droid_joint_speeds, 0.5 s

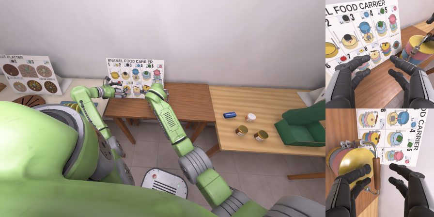R joints -48 4 55 53 -3 -78 52, 579 220 216, 73 25 -63, 59 21 78, 43, tips 18 -29 147, 18 30 147, -18 29 147, -18 -30 147. L joints 53 -14 56 70 86 -107 61, 517 444 194, 77 -28 -57, -34 -94 0, 43, tips 19 30 147, 18 -30 147, -18 -30 147, -18 29 147. Torso joints 801. Base. Camera 101 26 774, 52 17 -84, 32 -95 0

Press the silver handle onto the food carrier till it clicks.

[-0.16, -0.38, 0.42, 0.35, 0.15, -0.54, 0.16, 0.65, 0.000, 0.000, 0.000, 0.000, 0.000, 0.000, 0.000, 0.000, 0.000, 0.000, 0.000, 0.000, 0.00, 0.01, -0.01, -0.01, 0.00, 0.00, 0.00, 0.65, 0.000, 0.000, 0.000, 0.000, 0.000, 0.000, 0.000, 0.000, 0.000, 0.000, 0.000, 0.000, 0.000, 0.000, 0.000, 0.000]
